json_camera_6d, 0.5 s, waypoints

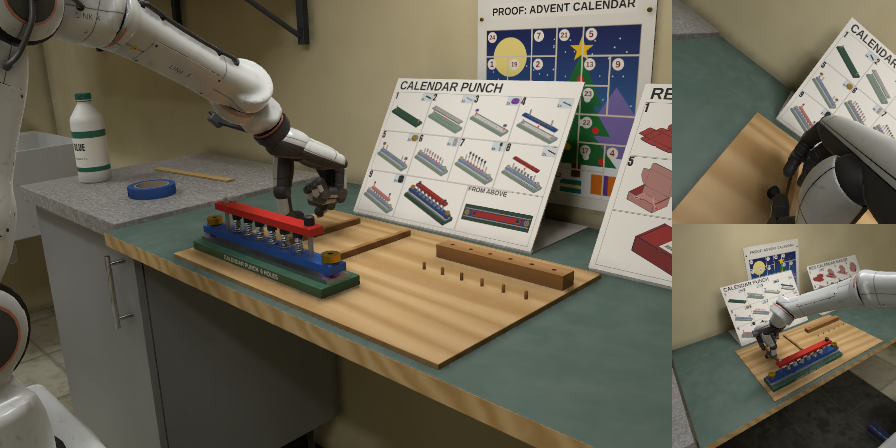R -47 -5 1237, 8 95 30, 74 -26 62, 14, tips 24 42 154, 25 93 157, 8 61 105, -14 57 94, -30 56 84. Base. Camera 1229, -5 -96 -28
{"arm": {"position": [-0.047, -0.005, 1.237], "rotation": [-0.668, -0.175, 0.724, 0.741, -0.258, 0.621], "gripper": 0.014, "thumb": [0.024, 0.042, 0.154], "index": [0.025, 0.093, 0.157], "middle": [0.008, 0.061, 0.105], "ring": [-0.014, 0.057, 0.094], "little": [-0.030, 0.056, 0.084]}, "base": [0.000, 0.000, 0.000]}

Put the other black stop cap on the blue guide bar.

{"arm": {"position": [-0.046, 0.018, 1.244], "rotation": [-0.668, -0.175, 0.724, 0.740, -0.257, 0.621], "gripper": 0.014, "thumb": [0.024, 0.042, 0.154], "index": [0.025, 0.092, 0.157], "middle": [0.008, 0.062, 0.105], "ring": [-0.014, 0.057, 0.094], "little": [-0.030, 0.055, 0.084]}, "base": [0.000, 0.000, 0.000]}
